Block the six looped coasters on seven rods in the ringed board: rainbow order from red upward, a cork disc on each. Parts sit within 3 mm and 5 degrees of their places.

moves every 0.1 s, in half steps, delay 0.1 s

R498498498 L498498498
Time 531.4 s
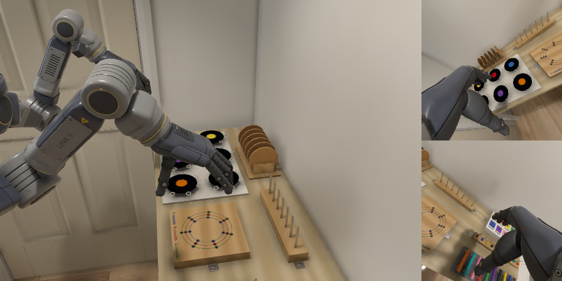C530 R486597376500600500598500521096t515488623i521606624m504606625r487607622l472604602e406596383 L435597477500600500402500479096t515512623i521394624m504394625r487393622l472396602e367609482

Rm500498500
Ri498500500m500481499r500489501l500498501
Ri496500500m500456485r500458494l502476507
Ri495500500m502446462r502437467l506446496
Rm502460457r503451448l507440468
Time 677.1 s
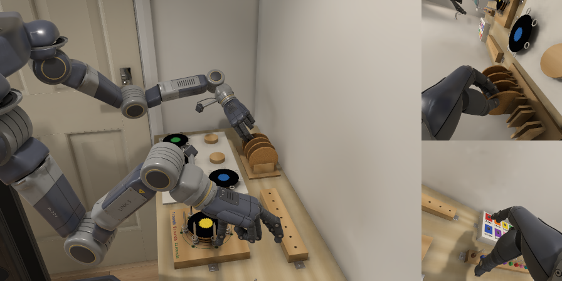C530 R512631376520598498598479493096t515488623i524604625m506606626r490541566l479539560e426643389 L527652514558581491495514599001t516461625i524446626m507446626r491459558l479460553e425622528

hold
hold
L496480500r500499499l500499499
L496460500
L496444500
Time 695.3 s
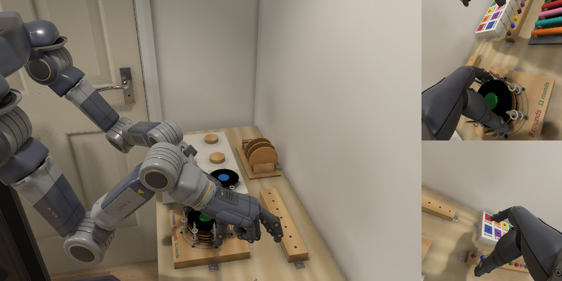C530 R512631376521598498597479492096t515488623i523601626m506606625r490540566l479539559e426643390 L489658418500600500414500550094t515509624i524401625m506398625r490459559l479460554e424634492

L498506502t500501500i500499500m500499500
Lt500502500i500497500m500498500
Lt500502499i500497500m500496500
L500498500i500496500
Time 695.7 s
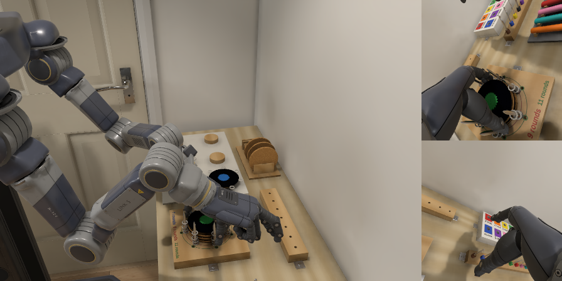C530 R512631376521598498597479492096t515488623i523601626m506606625r490540566l479539559e426643390 L489659418500600500414500550096t515512623i524398625m506396625r490459559l479460554e423635492

L502498498i500496499r500501503l500501502
Lr500501505l500502503
hold
Lr500499503l501501502
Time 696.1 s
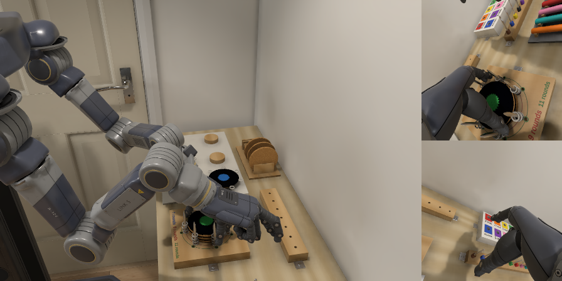C530 R512631376521598498597479492096t515488623i523601626m506606625r490540566l479539559e426643390 L489659418500600500414500550096t515512623i524395624m506394625r490460563l478461556e424634491

Lr500500502l501500502
L498496502r500500502
L498480502
L498460502t500498501i500502501m500502500r500500501l500499501
L498450500
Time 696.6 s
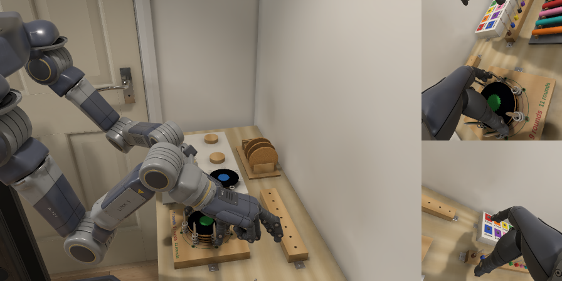C530 R512631376521598498597479492096t515488623i523601626m506606625r490540566l479539559e426643390 L489655418500600500414500550096t515511623i524395625m506394625r490460566l479461559e425633491

L498448500t500497501i500504501m500504500
L498448502t500495502i500502501m500502501
L500450504t500493502i500502501m500502501r500500497l500500498
L503454514t500499500i499500500m500501500r501500500l500500501
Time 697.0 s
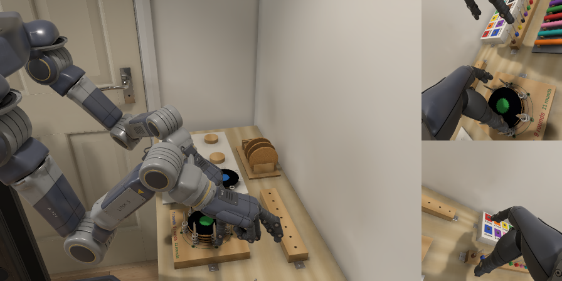C530 R512631376521598498597479492096t515488623i523601626m506606625r490540566l479539559e426643390 L489644418500600500414500550093t515505625i524398626m506397626r490460565l479461559e429630490

L506462527502504498500t500498501i500503501m500503500r500500499l500500499
L507476535503510494500t500501499i500500499m500501499r500500502l500500501
L511488539503516488500t500498499i500504499m500504499
L514496549503518488500i500505499m500504500r500500501
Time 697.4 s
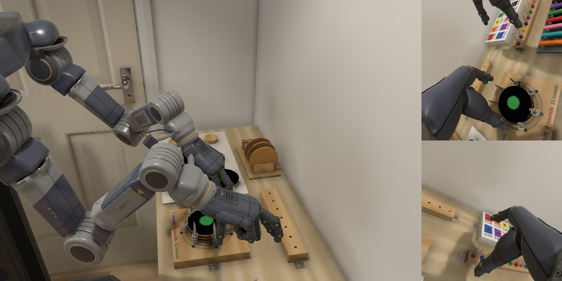C530 R512631376521598498597479492096t515488623i523601626m506606625r490540566l479539559e426643390 L492638425505600502418503556088t515505625i523402627m506400625r490460566l478461559e430629493

L515498558505518488500t500495499i500506498m500505500
L517498562505518486500t500498499i500501499m500506500
L515500561503518486500t500495500i500504500m500505500
L515500560503518488500t500494500i500504500m500505500
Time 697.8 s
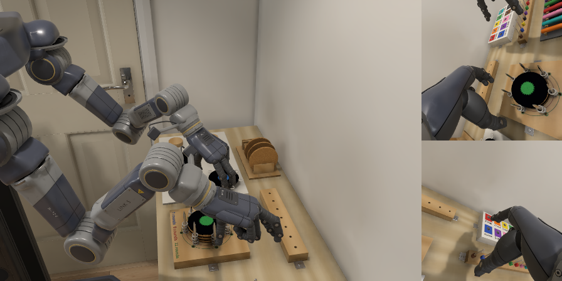C530 R512631376521598498597479492096t515488623i523601626m506606625r490540566l479539559e426643390 L496638438515599503427509568077t515500624i523408625m506407625r490460566l478461559e426632502

L517498562505518488500t500494500i500505500m500505500
L517498562505518488500t500495500i500504500m500505500
L517498562503518488500t500495500i500505500m500505500e487502537
L517498560503520486500t500495500i500505500m500505500
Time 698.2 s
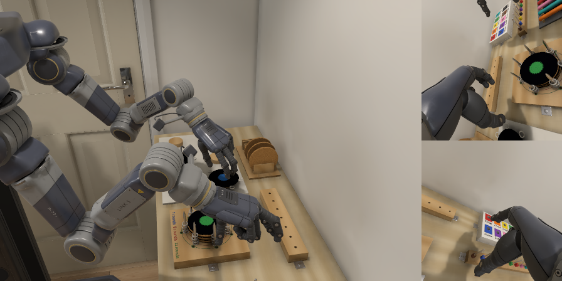C530 R512631376521598498597479492096t515488623i523601626m506606625r490540566l479539559e426643390 L501638451524597504438513577064t515493624i523414625m506413625r490460566l478461559e422633509

R498498502 L517498560505520486500t500497500i500502500m500501500
L517500562505518488500t500494500i500503500m500503500r500500497l501500498
L517500562503518488500t500496500i500505500m500505500r499500500l501500500
L517498562503518488500t500496500r500500501
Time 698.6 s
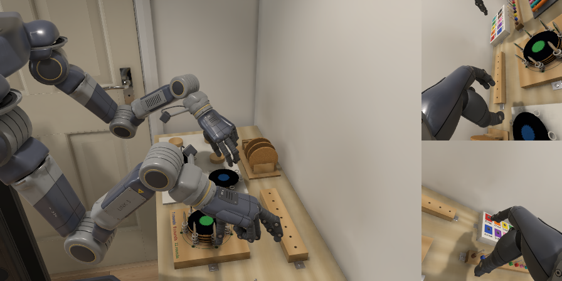C530 R512631376521598498597479492096t515488623i523601626m506606625r490540566l479539559e426643390 L505638465534594502451515586053t515487624i523419625m506418625r490460565l479461558e419634515

L517498562505518486500t500496500i500505500m500505500
L517498560505518486500t500496500i500505500m500505500
L517500560505518488500t500496500i500505500m500505500
L517498562505518488500t500496500i500504500m500505500
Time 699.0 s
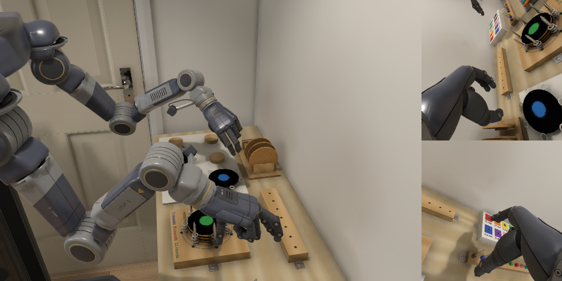C530 R512630376521598498597479492096t515488623i523601626m506606625r490540566l479539559e426643390 L510638478543590500465516592043t515482624i523426625m506424625r490460566l479461559e418633520

L517498562503518486500t500496500i500505500m500505500
L517498560503518486500t500496500m500505500
L517500560505518488500t500496500i500505500m500505500
L515500556505520488500t500496500m500504500
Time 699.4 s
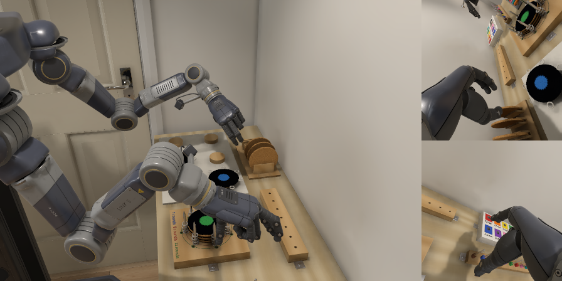C530 R512630376521598498597479492096t515488623i523601626m506606625r490540566l479539559e426643390 L514637491551586496480516597032t515478624i523431625m506431625r490460566l479461559e418630525

L514500549505518486500t500496500i500505500m500505500
L513502541505516488500t500496500
L513506531503514490500t500496500i500504500m500504500
L522518530503508494500t500495500
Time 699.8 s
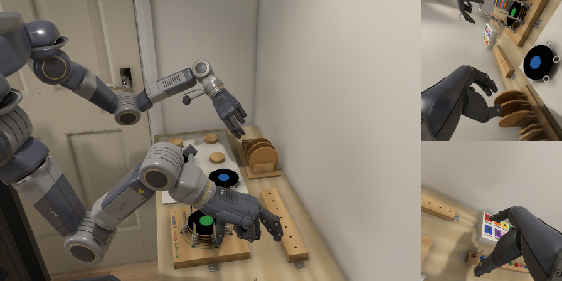C530 R512630376521598498597479492096t515488623i523601626m506606625r490540566l479539559e426643390 L518638501558581491494515599022t515473624i523436625m506436625r490460566l479461559e420627528

L528530528t500497500r500500499
L527530518t500495499i500503499m500503499r500500497l500500498
L519528510t500499500i500501500m500501500r499500500l500500501
L510516503t500495498i500502499m500502499r500500499l500500499
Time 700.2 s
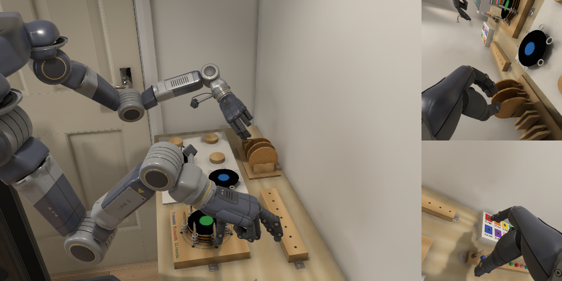C530 R512631376521598498597479492096t515488623i523601626m506606625r490540566l479539559e426643390 L524645505558581491496514599015t515468624i523439625m506439625r490460565l479461558e423624528

Lt500499500i500499500m501500500r500500501l500500501
Lt500496499i500501499m500502499r500500499l500500499
Li500501500r500500497l500500498
Ll501500497
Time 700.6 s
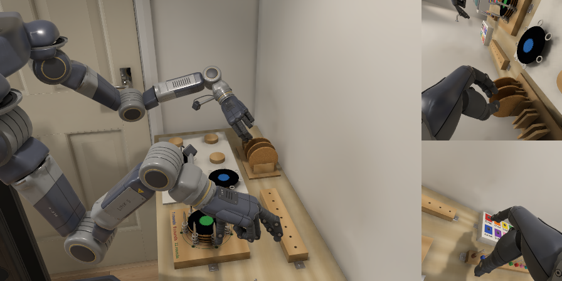C530 R512630376521598498597479492096t515488623i523601626m506606625r490540566l479539559e426643390 L524645505558581491495514599010t515465623i523440624m506440624r490460564l478461558e423624527

Lr500500497
Lt500504502i500498501m500498502r500500502l500500502
L498498498r500499503l500500502
Lm500498501r500499503
L498498498t500501500r500500502l500500502
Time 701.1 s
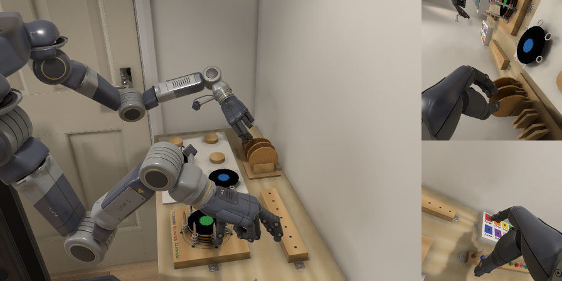C530 R512630376521598498597479492096t515488623i523601626m506606625r490540566l479539559e426643390 L524645505558581491495514599015t515468625i523438625m506438626r490459564l479461558e423624527

hold
hold
L504512500
L510524503498500498500
L512526503
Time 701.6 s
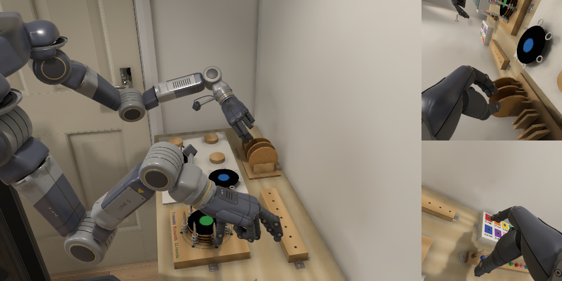C530 R512630376521598498597479492096t515488623i523601626m506606625r490540566l479539559e426643390 L525647505558581491495514599015t515468624i523438625m506438625r490460566l478461560e424624527

L512522503t500495500i500504500m500504500
L508512501i500505500m500505500
L502504500t500495500i500505500m500505500
Lt500495500i500506500m500505500
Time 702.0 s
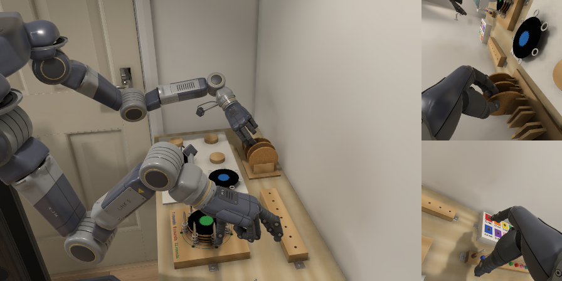C530 R512631376521598498597479492096t515488623i523601626m506606625r490540566l479539559e426643390 L528652506559580491495515599007t515464625i523442626m506442626r490460566l478461560e425624526

Lt500495500i500505500m500505500
Lt499500500i500506500m500506500
Lt500496499i500502499m500502499
Lt501490496i499503497m500502497r500500498l501500498
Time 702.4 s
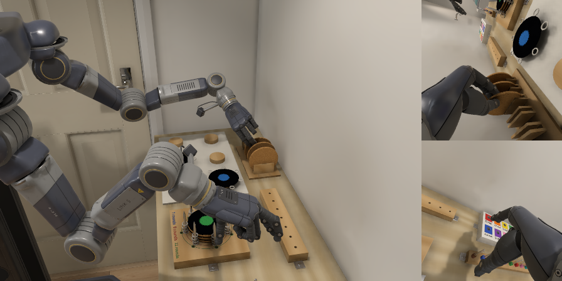C530 R512630376521598498597479492096t515488623i523601626m506606625r490540566l479539559e426643390 L528651506559580491495515599003t515464625i524446627m506446626r490460566l478461560e425624526

Lt501488496i499503498r500500497
Lt501487496i499506497m500505498r500500497l501500497
Lt501489497r500500497
Lt501490497m500507498r500500497l501500497
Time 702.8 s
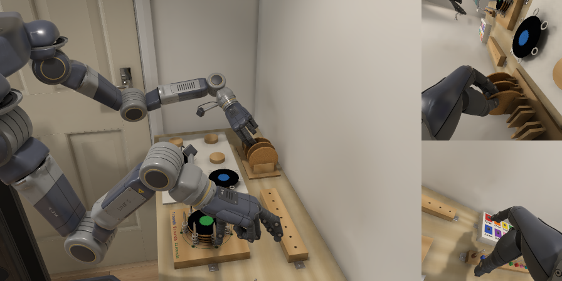C530 R512631376521598498597479492096t515488623i523601626m506606625r490540566l479539559e426643390 L528652506559580491495515599001t515461624i524445626m506445626r490460563l479461557e425624526

Lr500500497
L498496498
L498480498r500500497l500500498
L496460500
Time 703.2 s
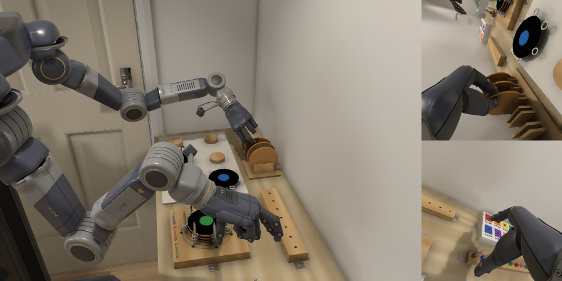C530 R512630376521598498597479492096t515488623i523601626m506606625r490540566l479539559e426643390 L528651506559580491495515599001t516461625i525446626m507446626r490460560l479461554e425623526

L494444499e507482517
R496498502500498500500 L488436499r499499498l500499499
R494494520504496502500 L468432495
R493490540508494505500 L451434492
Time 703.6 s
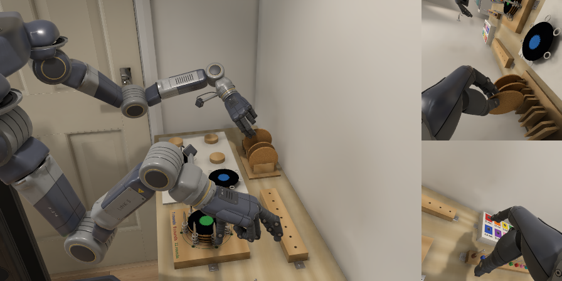C530 R512630377521598499598479493096t515488623i523601626m506606625r490540566l479539559e426643390 L526639506559580491495514599001t516461625i525446626m507446626r490460557l479460552e425621530

R490484565514488505500 L441444487498500502500t501489497r500498499l500499499
R487482585517484508500 L439456483492502501500
R486480595519484510500 L453472484480502500500
R488478597521484510500 L467488485470500501500
